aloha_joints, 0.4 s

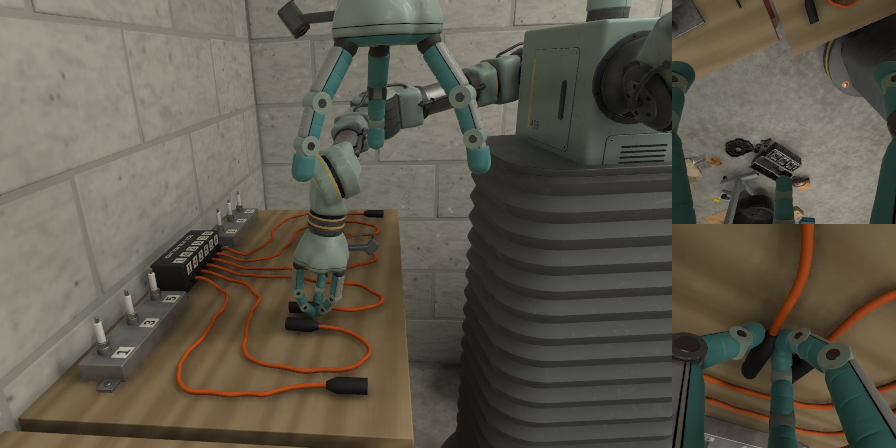R joints 80 -10 -100 66 102 -93 26, 527 125 25, 17 -3 -98, 16 99 -1, 8, tips 0 -26 145, 4 -4 146, -4 0 147. L joints -25 129 30 96 -87 102 -98, 439 402 346, 0 0 -100, 0 -100 0, 142, tips 0 82 147, 71 -41 147, -71 -41 147. Torso joints 409. Base. Camera 487 805 425, 0 -94 -34, -100 2 -4
[-0.444, 2.259, 0.523, 1.683, -1.522, 1.786, -1.711, 1.00, 0.000, 0.082, 0.147, 0.071, -0.041, 0.147, -0.071, -0.041, 0.147, 1.401, -0.166, -1.747, 1.143, 1.782, -1.627, 0.450, 0.05, 0.000, -0.026, 0.145, 0.004, -0.004, 0.146, -0.004, 0.000, 0.147, 0.409, 0.000, 0.000, 0.000]

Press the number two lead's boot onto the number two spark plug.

[-0.444, 2.260, 0.524, 1.684, -1.522, 1.786, -1.710, 1.00, 0.000, 0.082, 0.147, 0.071, -0.041, 0.147, -0.071, -0.041, 0.147, 1.573, -0.004, -1.665, 1.382, 1.897, -1.783, 0.191, 0.30, 0.000, 0.005, 0.128, -0.036, -0.020, 0.103, 0.036, -0.021, 0.103, 0.410, 0.000, 0.000, 0.000]
